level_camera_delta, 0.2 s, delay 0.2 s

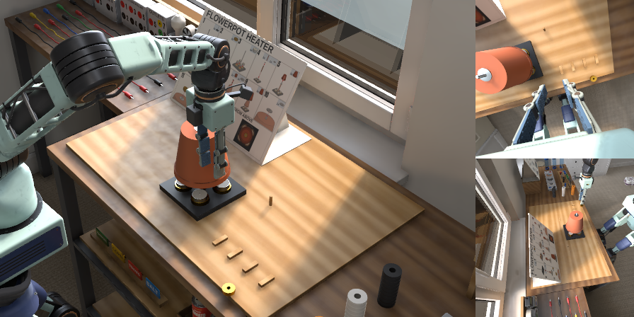R -53 985 1225, 1 100 0, 61 0 -79, 41. Base. Camera 1217, 0 62 78, 100 0 0

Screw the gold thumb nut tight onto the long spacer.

R516560421499474500500
